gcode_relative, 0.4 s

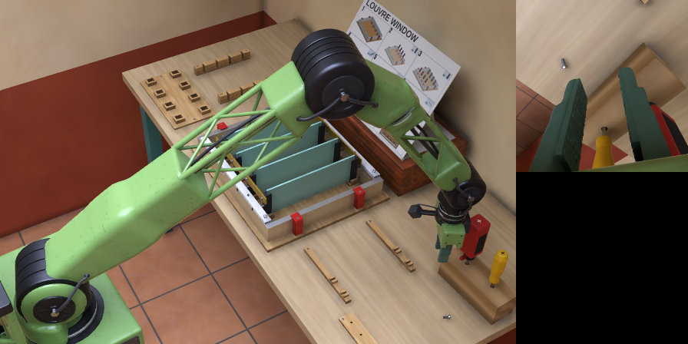R 888 -277 137, 0 0 -100, 57 82 0, 30. Base. Camera -88 -1004 1493, 39 61 -69, 84 -54 -1

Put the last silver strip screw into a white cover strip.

M100 (base) -3.1 -56.3 -1.6
